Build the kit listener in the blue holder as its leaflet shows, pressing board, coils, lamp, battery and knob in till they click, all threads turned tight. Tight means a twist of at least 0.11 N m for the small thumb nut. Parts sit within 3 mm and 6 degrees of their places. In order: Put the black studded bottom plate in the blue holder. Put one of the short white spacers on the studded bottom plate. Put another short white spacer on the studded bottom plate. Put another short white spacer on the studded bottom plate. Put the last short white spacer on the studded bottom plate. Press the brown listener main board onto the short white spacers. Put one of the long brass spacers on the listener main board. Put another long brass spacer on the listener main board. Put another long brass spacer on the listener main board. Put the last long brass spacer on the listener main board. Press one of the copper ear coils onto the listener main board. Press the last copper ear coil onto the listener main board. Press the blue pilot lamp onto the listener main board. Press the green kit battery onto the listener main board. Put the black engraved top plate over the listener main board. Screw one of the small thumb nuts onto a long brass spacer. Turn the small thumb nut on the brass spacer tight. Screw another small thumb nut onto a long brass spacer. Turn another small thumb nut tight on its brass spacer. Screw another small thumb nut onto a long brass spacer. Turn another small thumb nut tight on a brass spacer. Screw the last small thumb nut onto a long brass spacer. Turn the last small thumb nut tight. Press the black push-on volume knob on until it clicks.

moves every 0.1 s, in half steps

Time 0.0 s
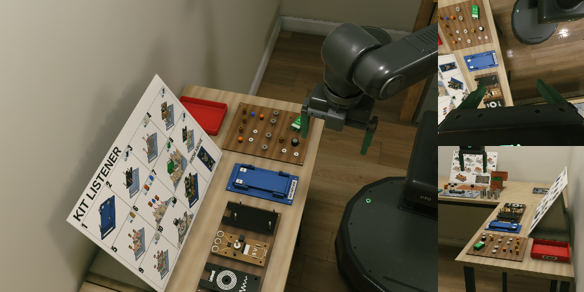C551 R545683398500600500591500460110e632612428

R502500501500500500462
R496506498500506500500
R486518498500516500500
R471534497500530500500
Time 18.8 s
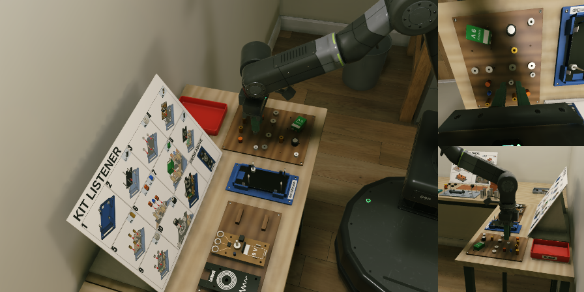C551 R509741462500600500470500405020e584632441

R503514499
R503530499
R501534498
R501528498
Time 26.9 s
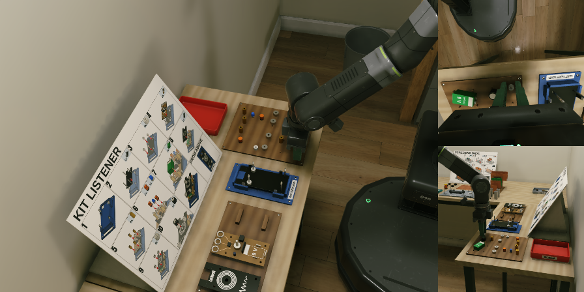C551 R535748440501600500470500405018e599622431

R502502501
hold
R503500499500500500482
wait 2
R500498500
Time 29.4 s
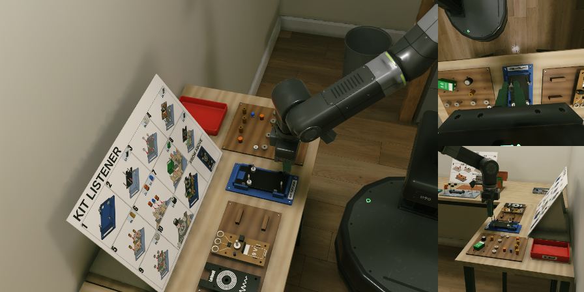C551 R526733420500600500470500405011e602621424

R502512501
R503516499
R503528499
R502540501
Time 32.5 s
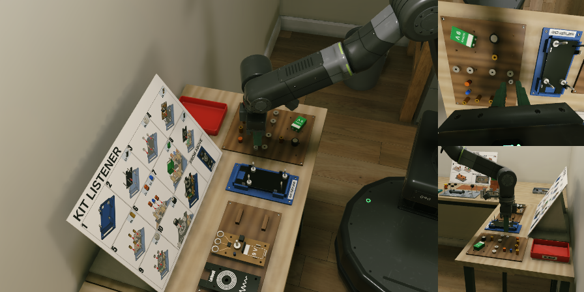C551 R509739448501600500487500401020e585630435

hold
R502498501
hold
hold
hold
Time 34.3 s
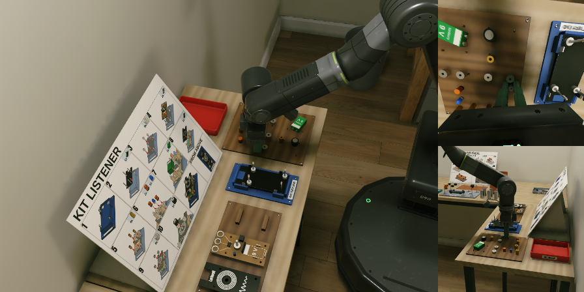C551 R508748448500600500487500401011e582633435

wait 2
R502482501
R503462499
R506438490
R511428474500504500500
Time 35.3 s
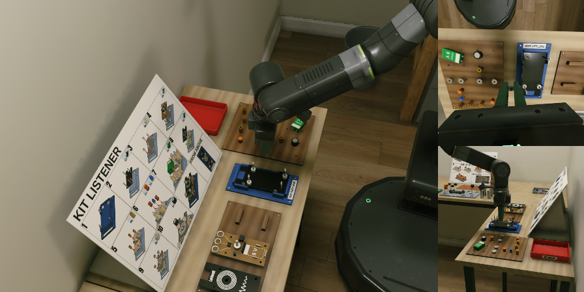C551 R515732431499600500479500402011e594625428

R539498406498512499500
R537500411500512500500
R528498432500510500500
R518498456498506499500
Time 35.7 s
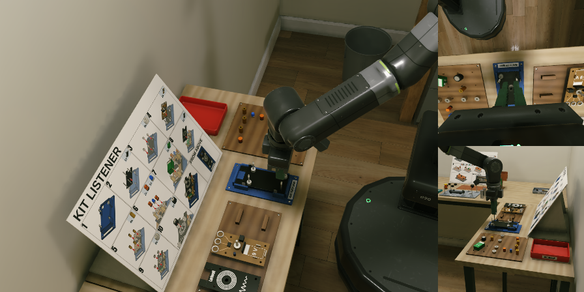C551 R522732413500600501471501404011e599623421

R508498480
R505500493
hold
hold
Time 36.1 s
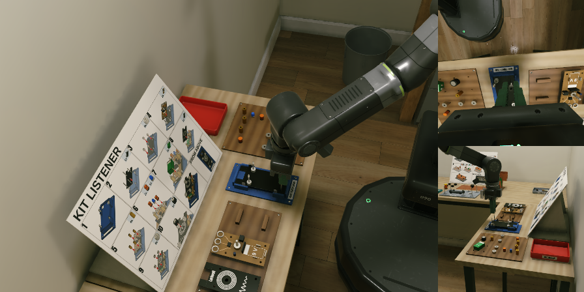C551 R523732410500600500470500405011e600623420

hold
R502504501
R500508500
R500512500
R503516499
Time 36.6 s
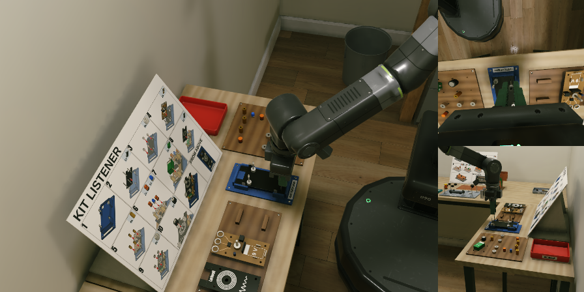C551 R522734410500600500470500405011e599624420

R503528499
R502540501
R502540501
R502530501
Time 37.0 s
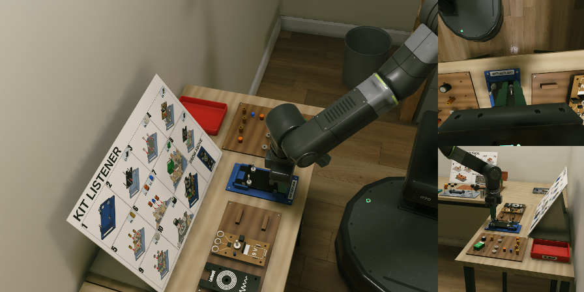C551 R523742410500600500470500405011e595626419

R502516501
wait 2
R502498501500500500510
R503498499500500500506
hold
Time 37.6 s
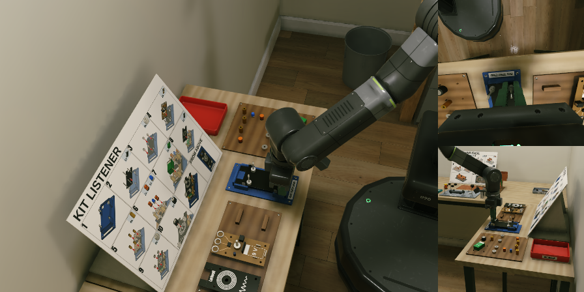C551 R523744410500600500470500405011e594627418

hold
hold
hold
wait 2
R502482501
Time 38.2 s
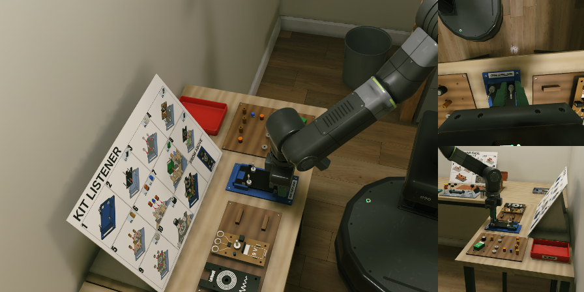C551 R523744410500600500470500405017e594627418

R502462501
R501440498
R495432491
R480448470
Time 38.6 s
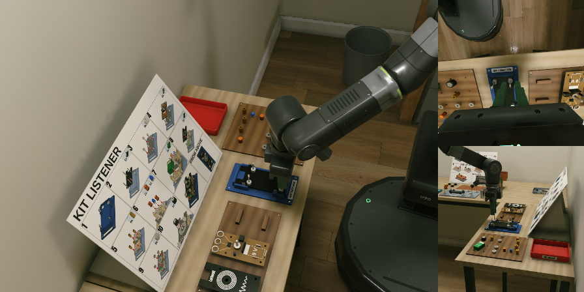C551 R522733409500600500470500405017e599624420

R463476448500500500540
R449496429500500500540
R442504420500500500540
R440508415500500500540
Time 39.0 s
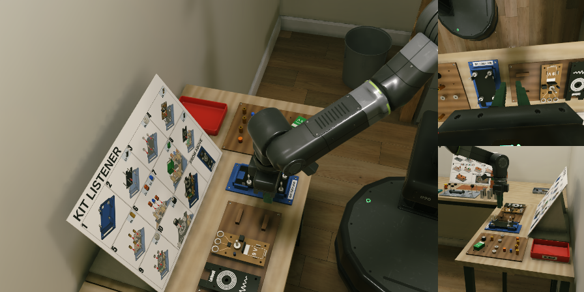C551 R513730397500600500470500405020e592629413

R440508415499500502540
R443506418499500502519
R448506427
R460504445
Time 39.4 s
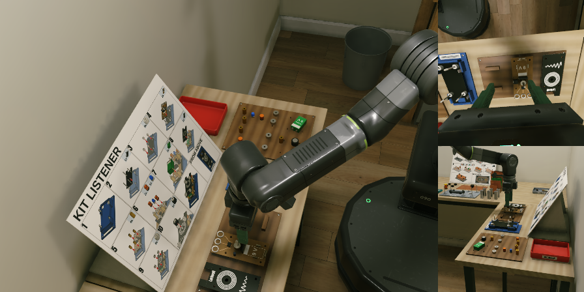C551 R498732377500600500470500405072e582641402

R474502463
R488498482
hold
R502498501
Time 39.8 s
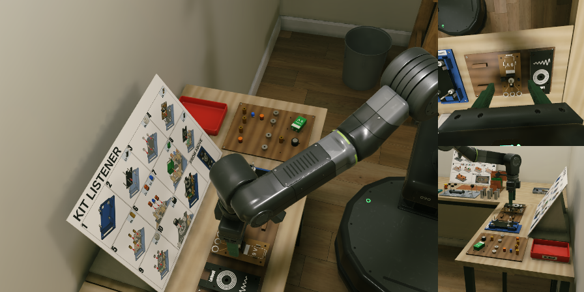C551 R494733372500600500470500405072e579645399

hold
hold
hold
R502514501
R502530501
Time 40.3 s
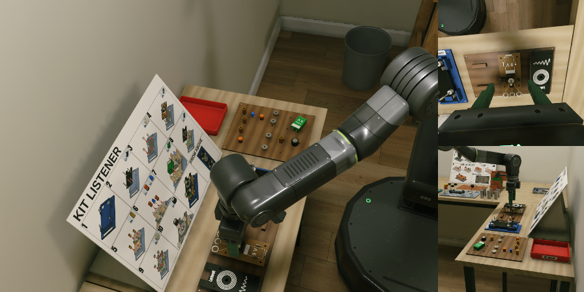C551 R494734372500600500470500405072e578645399

R502548501
R502554501
R504546502
R504530502
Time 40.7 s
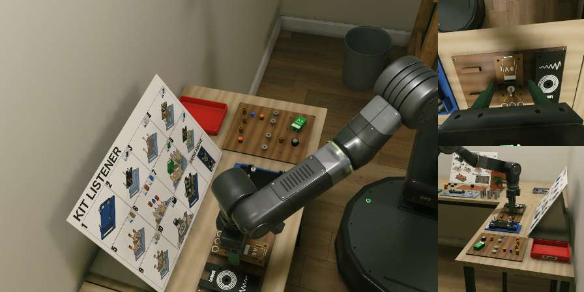C551 R494744372500600500470500405072e576649398

R504514502
R502502501
hold
R502496501500502500460
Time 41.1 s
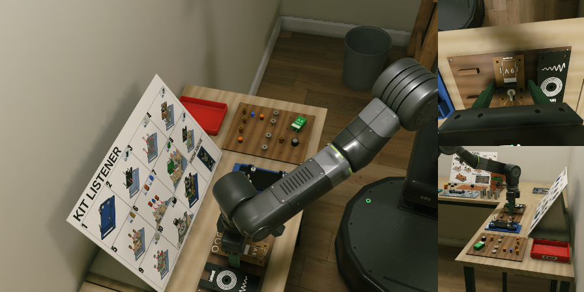C551 R494747372500600500470500405072e575649397

R502498501500502500460
R502498501500500500460
hold
R502498501500500500460
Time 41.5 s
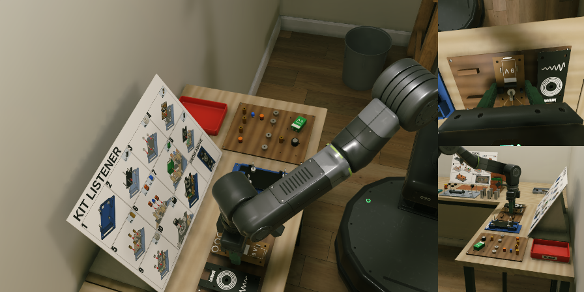C551 R494747372500600500469500405057e575650397

R502498501500500500490
R502498501500500500490
R504498502500500500490
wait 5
R502476501
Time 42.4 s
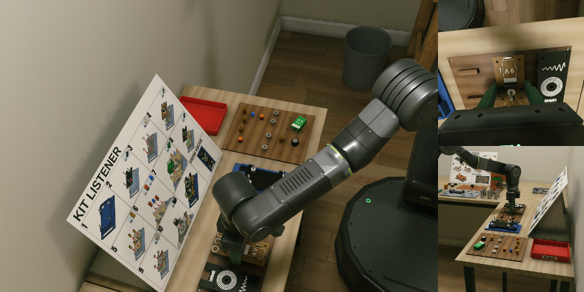C551 R494747372500600500469500405057e575650397

R504454506
R511438526
R518438551
R525456575
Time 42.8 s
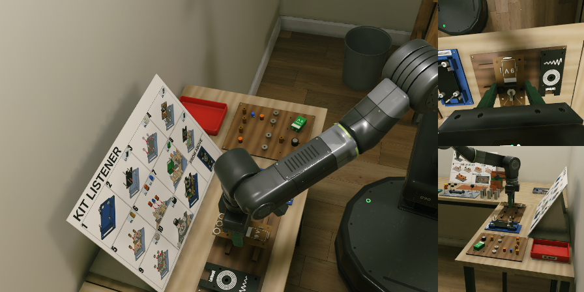C551 R497734379500600500469500405057e579643402

R532480591
R533494598
R532496595
R527498576
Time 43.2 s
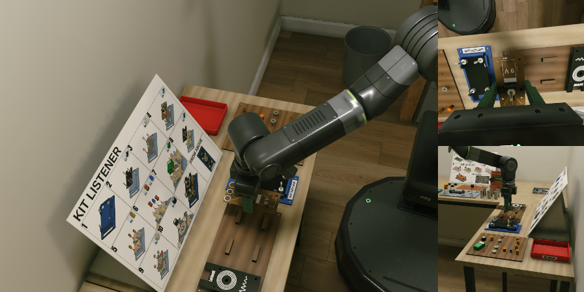C551 R503733400500600500469500405057e585634413

R521498554
R511498526
R505498509
hold
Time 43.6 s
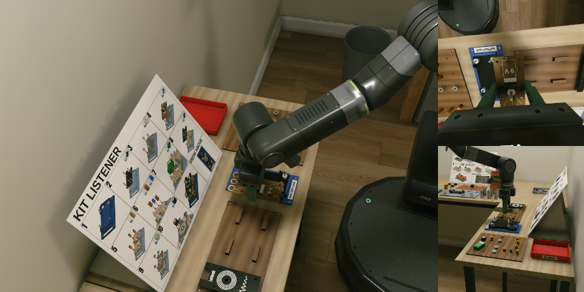C551 R505733405500600500469500405057e587632416

hold
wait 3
R507500520
R515500543
R522500561
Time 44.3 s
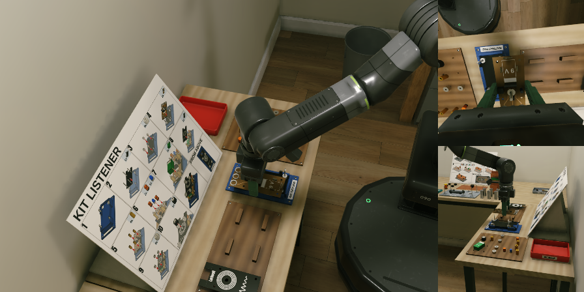C551 R506734409500600500469500405057e588631418

R524500568
R516506550
R510512524
R504516506
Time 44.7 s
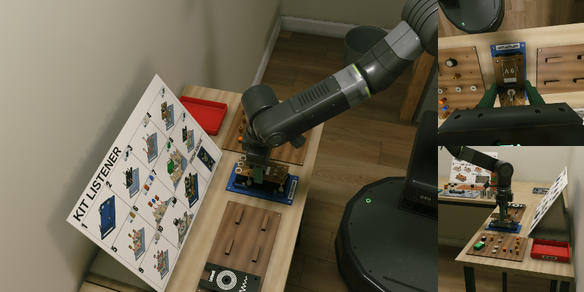C551 R510736420500600500469500405057e589629423

R502514501
R502508501
hold
hold
hold
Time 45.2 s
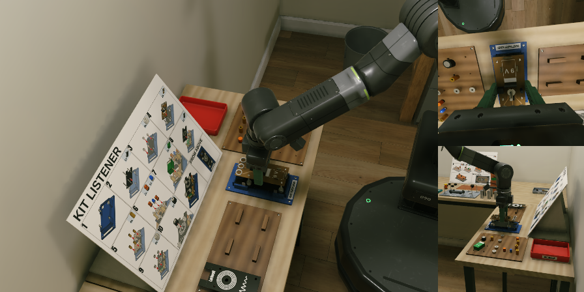C551 R510738420500600500469500405057e588630422

R502510501
R502524501
R503530499
R503526499
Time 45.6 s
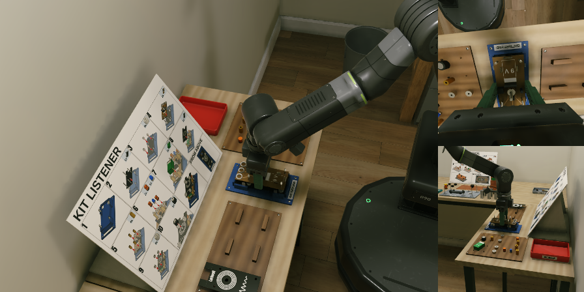C551 R510743420500600500469500405057e586631422

R502520501
R502516501
R502516501
hold
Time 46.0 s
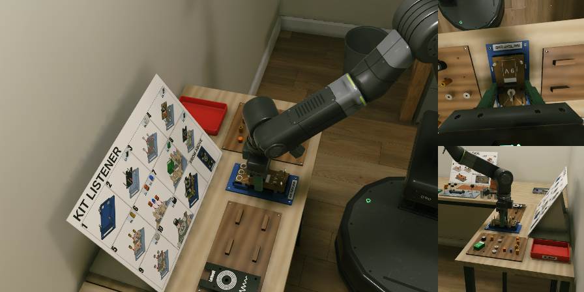C551 R510744420500600500469500405057e585632422

hold
R502504501
R502494501
hold
R502492501
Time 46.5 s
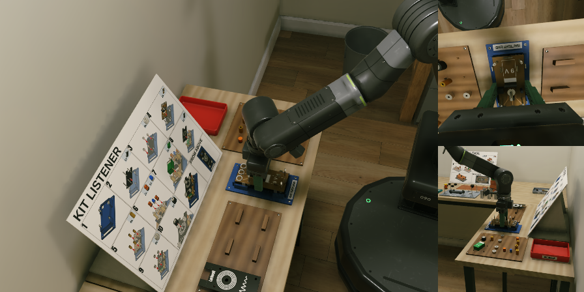C551 R510744420500600500469500405057e585632422

hold
hold
R502492501500500500510
R502492501500500500509
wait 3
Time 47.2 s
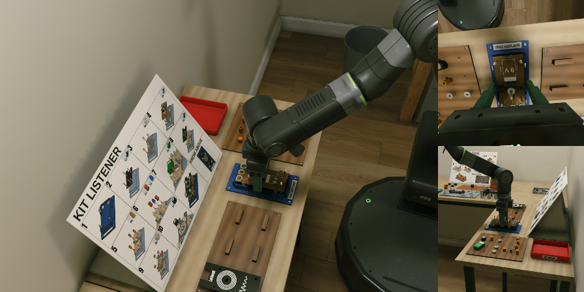C551 R510743420500600500469500405066e586631422

hold
hold
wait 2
R503480499
R504458502
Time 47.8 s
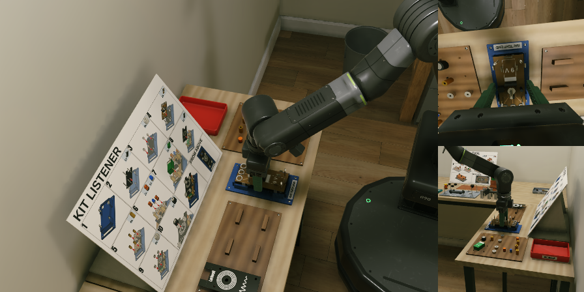C551 R510742420500600500469500405066e586631422

R506436507
R510430517500500500460
R522454546500500500460
R536488575500500500460
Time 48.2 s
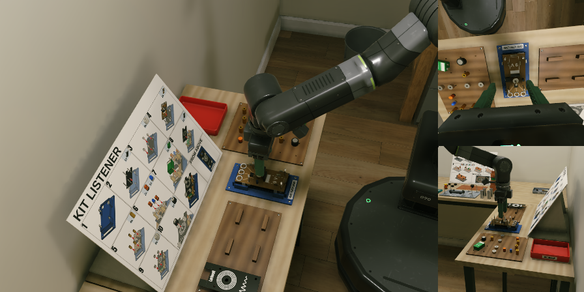C551 R512730424500600500469500405065e593626425

R543508596
R547514602500500500476
R546524597
R540530586
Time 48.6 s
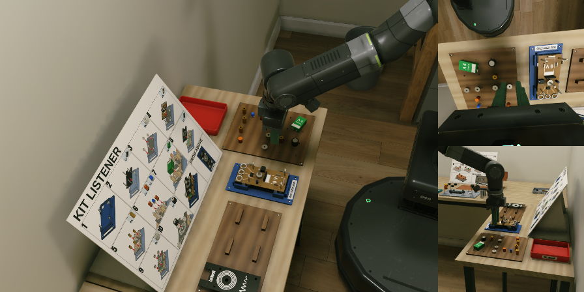C551 R521733446500600499469499405019e598623434

R527538555
R513540525
R504526506
hold
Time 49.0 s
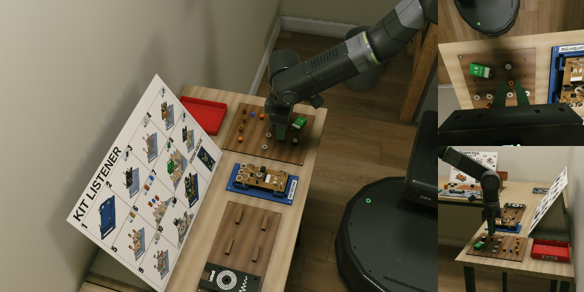C551 R525740453500600499469500405019e595624437

hold
hold
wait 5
R501510498
R501520498
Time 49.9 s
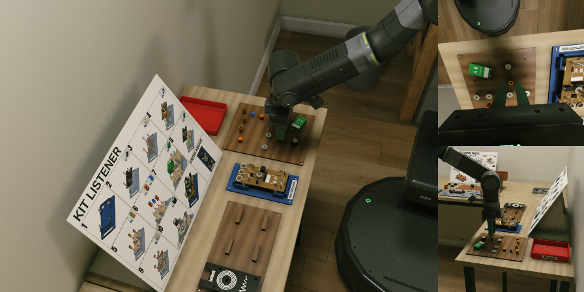C551 R525741453500600500469500405019e595624437

R501524498
R503518499
R503510499
hold
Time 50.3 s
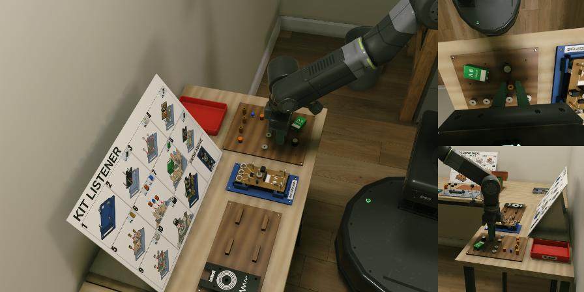C551 R525746453500600500469500405019e592626437

hold
R502498501500500500481
hold
hold
hold
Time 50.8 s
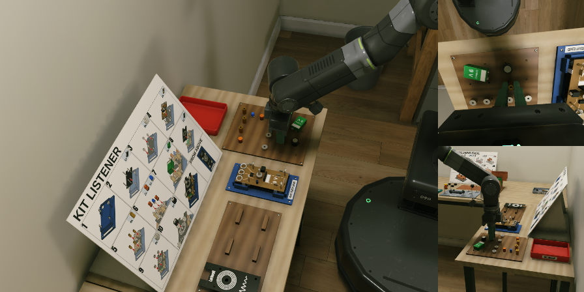C551 R525746453500600500469500405011e592626437

hold
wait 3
R501480498
R500456496
R493434486
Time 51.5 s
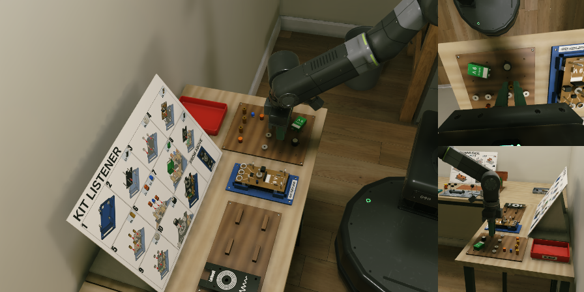C551 R524739452500600500469500405011e595624437

R481426473
R459446446
R441476422
R433494412
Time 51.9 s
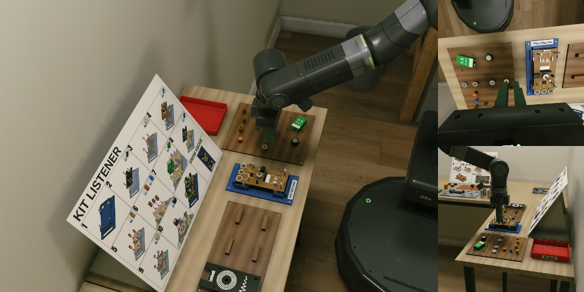C551 R514730439501600500469500405011e595624433

R437498416
R453500435499500502500
R468500457
R485498479
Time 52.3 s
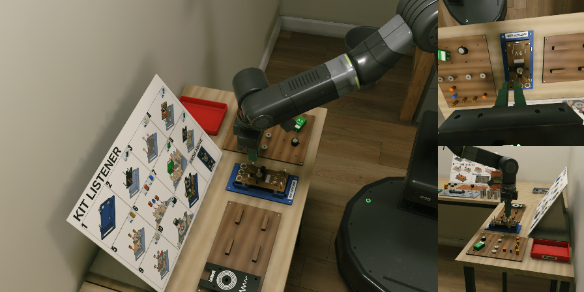C551 R505730428500600500469500405011e588629426

hold
hold
hold
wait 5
R504498502
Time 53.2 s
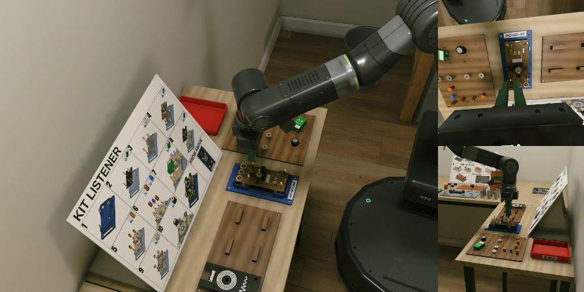C551 R504730427500600500469500405011e587630426

hold
R502498501
hold
R502502501
R502506501
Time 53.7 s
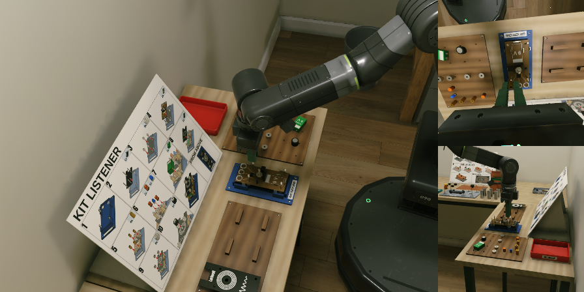C551 R504731427500600500469500405011e587630426

R501510498
R501510498
R502516501
R502526501
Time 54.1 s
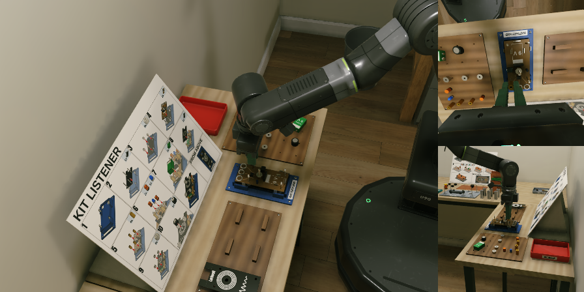C551 R504733427500600500469500405011e586631426

R502532501
R503528499
R503518499
hold
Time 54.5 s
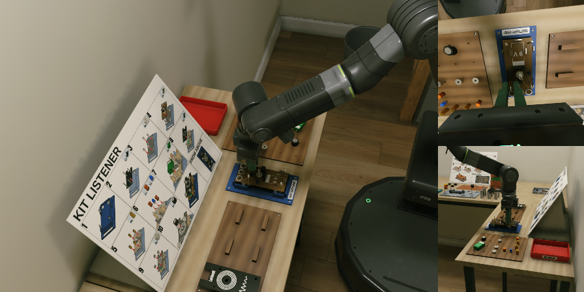C551 R504739427500600500469500405011e584632425

hold
R502498501
R502498501500500500510
R502498501500500500506
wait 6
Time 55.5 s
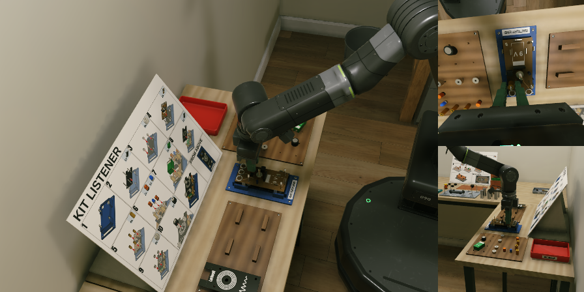C551 R504739427500600500469500405017e584632425

R502480501
R503462503
R500450515
R495452533500500500503
